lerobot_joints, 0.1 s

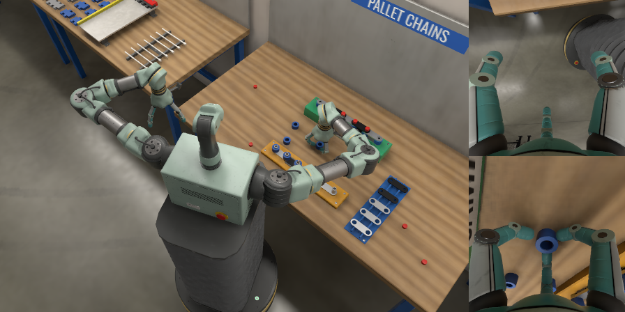R joints 74 48 -87 92 -131 97 39, 517 -292 825, 0 0 -100, -91 41 0, 37, tips 0 -30 133, 21 12 133, -22 13 133. L joints 105 78 -93 132 -120 119 -76, 331 361 1009, 0 0 -100, 0 -100 0, 142, tips 0 82 147, 71 -41 147, -71 -41 147. Torso joints 359. Base. Camera -574 -346 2294, 51 23 -83, 35 -94 -4
{"right_j1.pos": 74.2, "right_j2.pos": 47.8, "right_j3.pos": -87.3, "right_j4.pos": 92.3, "right_j5.pos": -130.7, "right_j6.pos": 97.1, "right_j7.pos": 39.5, "right_grip.pos": 26, "right_thumb_x.pos": 0.0, "right_thumb_y.pos": -30.0, "right_thumb_z.pos": 132.6, "right_index_x.pos": 21.4, "right_index_y.pos": 12.2, "right_index_z.pos": 132.9, "right_middle_x.pos": -21.8, "right_middle_y.pos": 12.7, "right_middle_z.pos": 132.5, "left_j1.pos": 105.1, "left_j2.pos": 77.8, "left_j3.pos": -92.9, "left_j4.pos": 131.8, "left_j5.pos": -120.2, "left_j6.pos": 119.2, "left_j7.pos": -76.0, "left_grip.pos": 100, "left_thumb_x.pos": 0.0, "left_thumb_y.pos": 82.0, "left_thumb_z.pos": 146.6, "left_index_x.pos": 71.1, "left_index_y.pos": -41.0, "left_index_z.pos": 146.5, "left_middle_x.pos": -71.1, "left_middle_y.pos": -41.0, "left_middle_z.pos": 146.5, "t1.pos": 358.6, "forward.pos": 0.0, "left.pos": 0.0, "turn_left.pos": 0.0}

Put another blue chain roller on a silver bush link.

{"right_j1.pos": 74.2, "right_j2.pos": 47.9, "right_j3.pos": -87.3, "right_j4.pos": 92.4, "right_j5.pos": -130.7, "right_j6.pos": 97.1, "right_j7.pos": 39.5, "right_grip.pos": 21, "right_thumb_x.pos": 0.0, "right_thumb_y.pos": -27.0, "right_thumb_z.pos": 132.6, "right_index_x.pos": 16.4, "right_index_y.pos": 9.2, "right_index_z.pos": 132.9, "right_middle_x.pos": -17.8, "right_middle_y.pos": 9.7, "right_middle_z.pos": 132.5, "left_j1.pos": 105.1, "left_j2.pos": 77.9, "left_j3.pos": -92.9, "left_j4.pos": 131.8, "left_j5.pos": -120.2, "left_j6.pos": 119.2, "left_j7.pos": -76.0, "left_grip.pos": 100, "left_thumb_x.pos": 0.0, "left_thumb_y.pos": 82.0, "left_thumb_z.pos": 146.6, "left_index_x.pos": 71.1, "left_index_y.pos": -41.0, "left_index_z.pos": 146.5, "left_middle_x.pos": -71.1, "left_middle_y.pos": -41.0, "left_middle_z.pos": 146.5, "t1.pos": 358.6, "forward.pos": -0.1, "left.pos": -0.1, "turn_left.pos": 0.0}
